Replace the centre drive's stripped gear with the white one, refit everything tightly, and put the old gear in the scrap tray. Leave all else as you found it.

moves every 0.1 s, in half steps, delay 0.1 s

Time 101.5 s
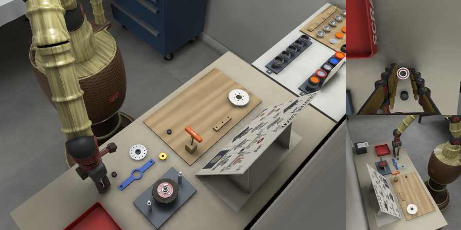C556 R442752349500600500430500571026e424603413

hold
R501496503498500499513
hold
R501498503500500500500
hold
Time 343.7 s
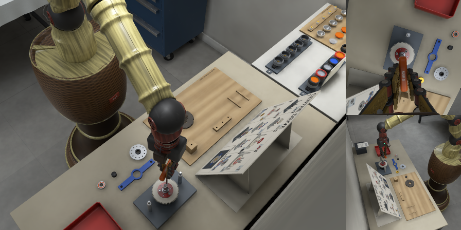C556 R500707344500600500422500562015e445596423

R499498502499624502500
R499498502499624502500
R496498502498624499500
R496498502498622499500
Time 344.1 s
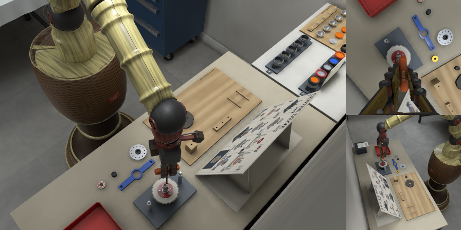C556 R500707344499600500498500600015e445596423

R498498503498614499500
R499498502499576502500
hold
hold
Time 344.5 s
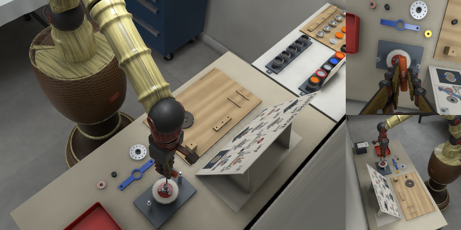C556 R500707344500600500558500582015e445596423

R498498503
hold
R498490503500490500500
R499484502502474501500
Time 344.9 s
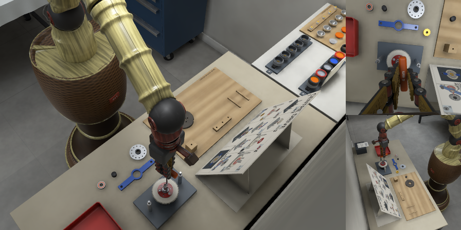C556 R500707344500600500560500580015e445596423

R499482502501438503500
R499490502501404503500
R500496504500386500500
R500496504501382498500
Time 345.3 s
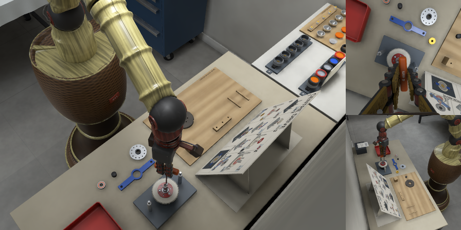C556 R500705344499600500524500597015e445596424

R498496503500380500500
R499496502502380501500
R499498502502380501500
R499496502502382501500
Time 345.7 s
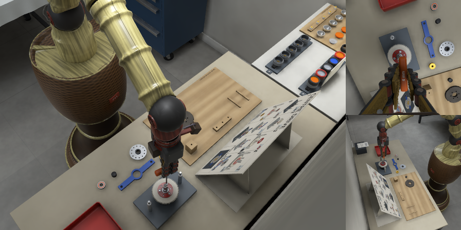C556 R500706344500600500443500582015e445596424

R498496503500382500500
R500496504500380500500
R500496504500380500500
R498496503502380501500
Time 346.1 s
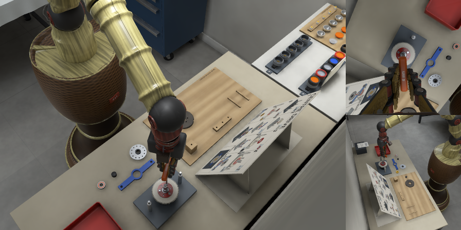C556 R500706344500600500401500512015e445595424

R499498502502380501500
R499498502500380500500
R499498502500380500500
R498496503500380500500
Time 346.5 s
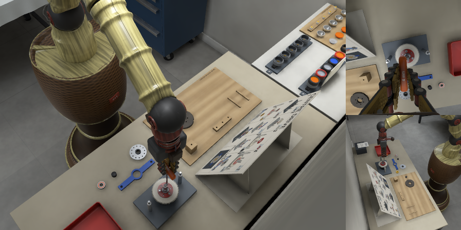C556 R500706344500600500433500426015e445596424

R498496503500380500500
R499496502500382500500
R499496502499382502500
R499496502499380502500
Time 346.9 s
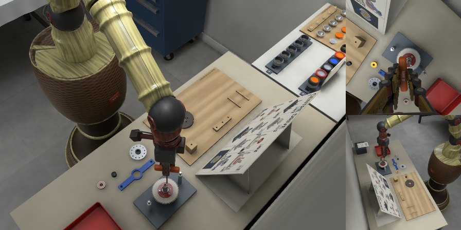C556 R500706344500600500500500400015e445596424

R499496502502380501500
R498496503502380501500
R499498502500380500500
R501498503500386500500
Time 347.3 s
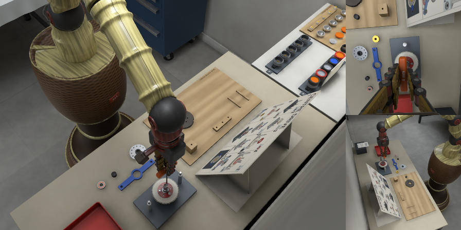C556 R500706344499600500575501434015e445596423

R500496504500410500500
R498498503500440500500
R498502503500470500500
R499506502
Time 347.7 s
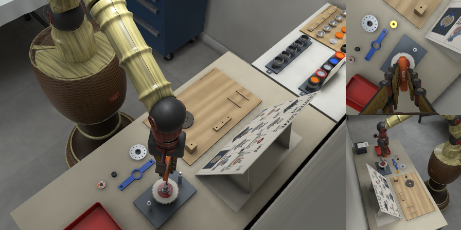C556 R500706344500600500600500495015e445596423

R499504502500498500500
hold
hold
R498498503500550500500
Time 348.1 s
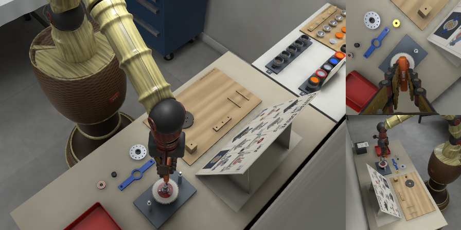C556 R500707344500600500600500497015e445596423

R498498503500598500500
R500498504500624500500
R501498503500624500500
R501498503500626500500
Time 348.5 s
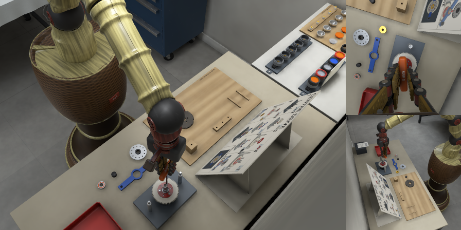C556 R500707344500600500584500445015e445596423

R499498502500626500500
R498498503498626499500
R498498503498626499500
R498498503498626499500
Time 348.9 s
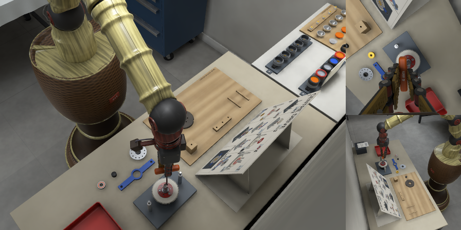C556 R500707344499600500510500401015e445596423

R499498502500624500500
R499498502500624500500
R499498502498626499500
R498498503498626499500
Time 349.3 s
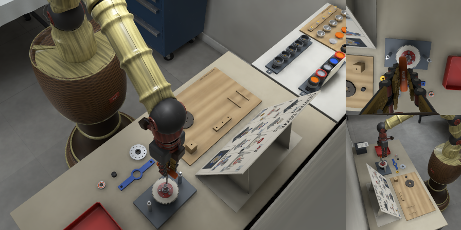C556 R500707344499600500422499437015e446596423

R499498502498626499500
R499498502498626499500
R499498502498626499500
R499498502498624499500
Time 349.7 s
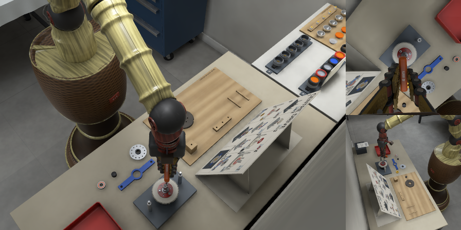C556 R500707344500600500401500510015e445596423

R499498502498624499500
R499498502498626499500
R499498502498626499500
R499498502500626500500
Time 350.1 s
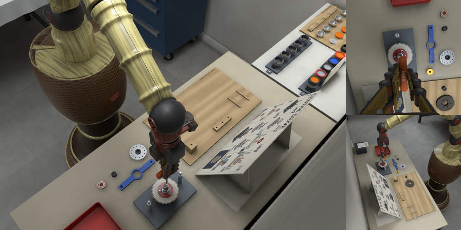C556 R500707344500600500445500583015e445596423

R499498502500626500500
R498498503500626500500
R498498503497618501500
R498498503497576501500
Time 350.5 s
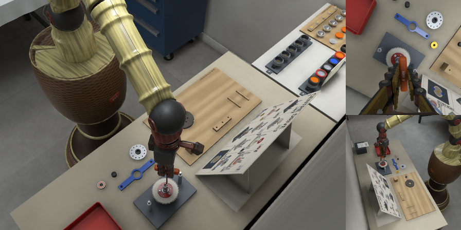C556 R500707344500600500540500592015e445596423

R499498502500530500500
R499498502
hold
hold
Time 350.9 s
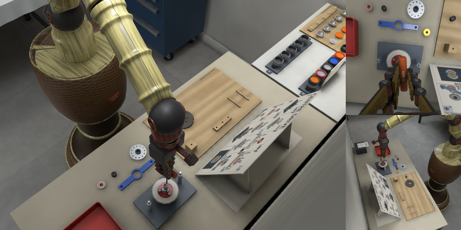C556 R500707344500600500560500580015e445596423

R498490503499490502500
R498484503499474502500
R498482503500438500500
R501488503502404501500
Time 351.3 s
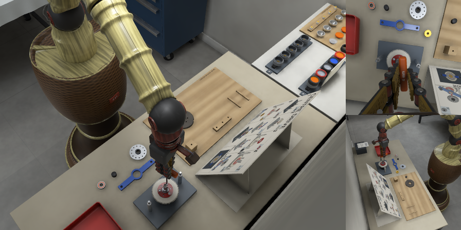C556 R500706344499600500550501587015e445595424

R501496503502384501500
R501498503502380501500
R498498503500380500500
R498496503500382500500
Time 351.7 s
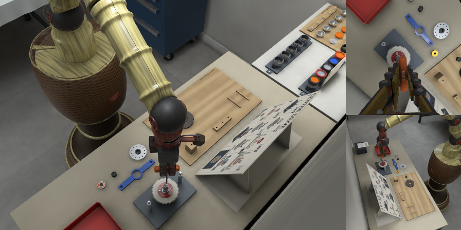C556 R500706344499600500472500596015e445596424

R498496503500382500500
R499496502502380501500
R499496502502380501500
R499498502502380501500
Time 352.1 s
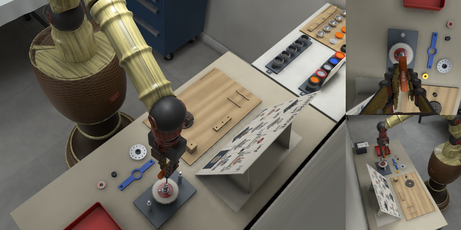C556 R500706344499600500415500552015e445596424

R498496503500380500500
R498496503500380500500
R498496503500382500500
R498498503502382501500
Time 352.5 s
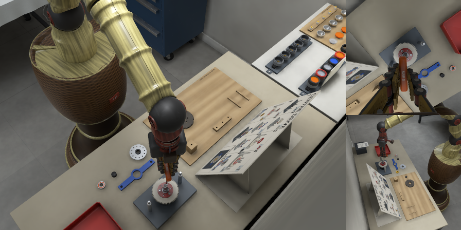C556 R500706344500600500408500460015e445596424

R499498502502380501500
R499496502500380500500
R499496502500380500500
R498496503500380500500
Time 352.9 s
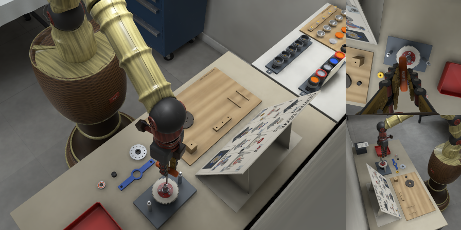C556 R500706344500600500468500405015e445596424

R500496504500380500500
R501496503500380500500
R499496502500380500500
R499498502500380500500
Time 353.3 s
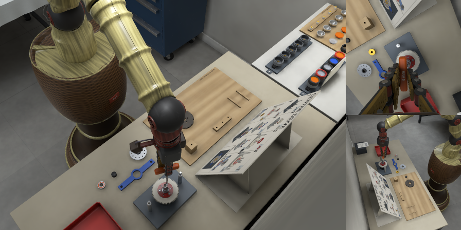C556 R500706344500600500541500409015e445596424

R499498502500382500500
R499498502499386502500
R499498502499410502500
R499500502500440500500
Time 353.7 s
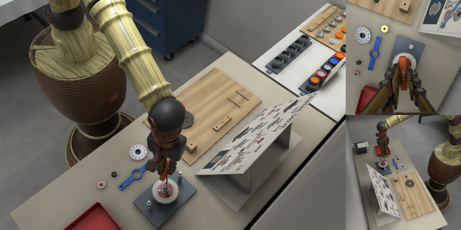C556 R500706344500600500595500469015e445596423

R498504503500470500500
R498506503
hold
hold
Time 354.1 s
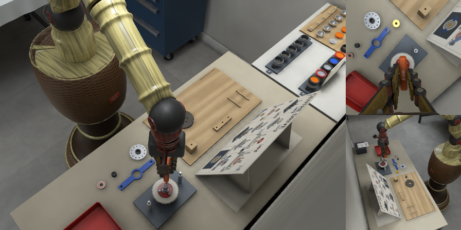C556 R500707344500600500600500497015e445596423

R499502502500550500500
R499500502500598500500
R498500503498624499500
R498500503498626499500
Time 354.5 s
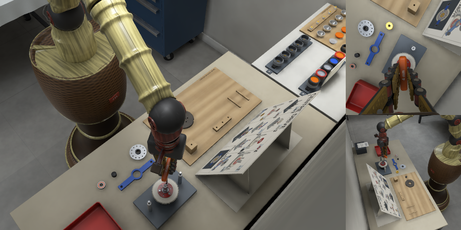C556 R500707344500600500594500466015e445596423

R498500503498628499500
R499500502500628500500
R499500502500628500500
R499500502498628499500
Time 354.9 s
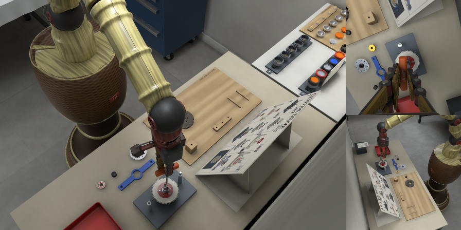C556 R500707344500600500533500406015e445596423

R498500503498628499500
R498500503498628499500
R499500502498628499500
R499500502498628499500
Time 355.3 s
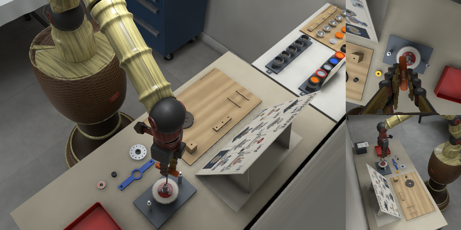C556 R500707344500600500439500421015e445596423

R499500502498628499500
R498500503498628499500
R498500503498628499500
R499500502498628499500
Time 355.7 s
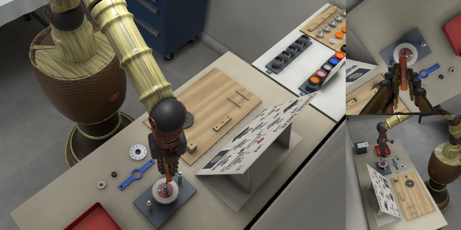C556 R500707344499600500401499487015e445596423

R499500502498628499500
R499500502498628499500
R498500503498628499500
R498500503498628499500
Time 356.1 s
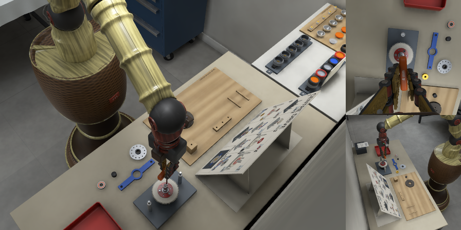C556 R500707344500600500427500569015e445596423

R499500502498628499500
R499500502498628499500
R499500502500628500500
R499500502498620499500
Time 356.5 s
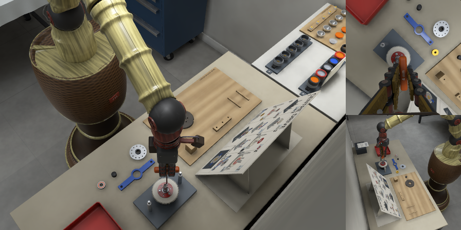C556 R500707344500600500507500600015e445596423

R498500503498578499500
R498500503498534499500
hold
hold
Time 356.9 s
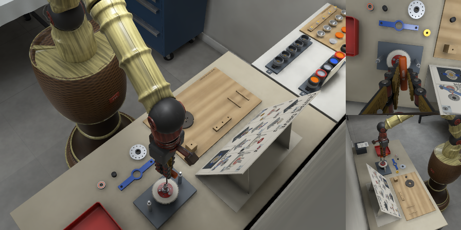C556 R500707344500600500559500580015e445596423

R499492502499492502500
R499484502499476502500
R499484502500438500500
R498488503500404500500
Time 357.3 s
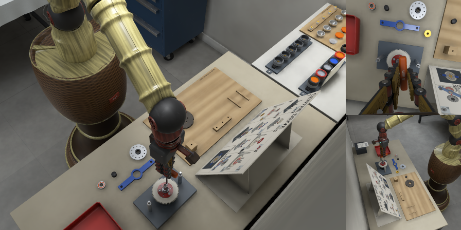C556 R500706344499600500550501587015e445595424

R497496505502386501500
R500496504502382501500
R501498503502380501500
R499498502500380500500
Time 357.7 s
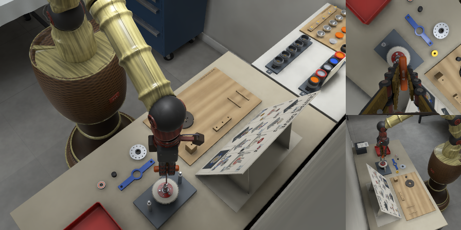C556 R500705344499600500472500596015e445596424

R499498502500380500500
R498496503500380500500
R498496503502380501500
R498496503502380501500
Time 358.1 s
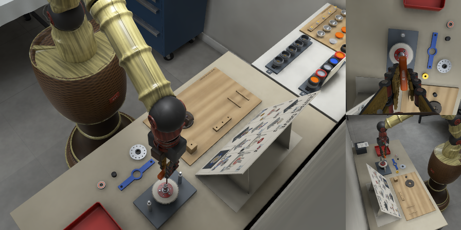C556 R500705344500600500410500543015e445595424

R499496502502380501500
R499496502500380500500
R499498502500380500500
R498498503500382500500
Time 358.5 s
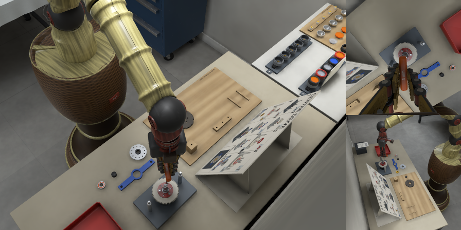C556 R500705344500600500405500470015e445596424

R500496504500382500500
R501496503500380500500
R499496502500380500500
R499498502501380503500
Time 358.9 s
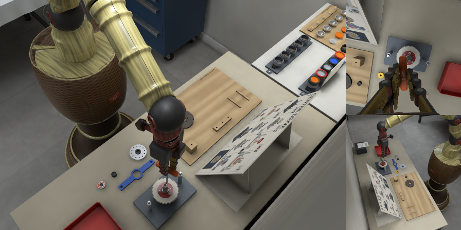C556 R500705344500600500459500409015e445595424

R499496502499380502500
R501496503500380500500
R498496503500380500500
R498496503502380501500
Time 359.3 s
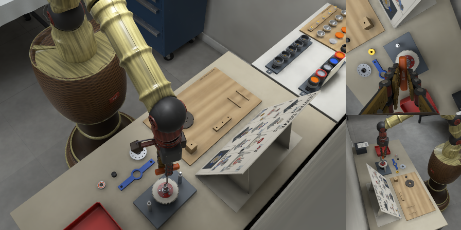C556 R500706344500600500550500414015e445596424

R498496503502380501500
R499498502500386500500
R499498502500410500500
R500498504500440500500
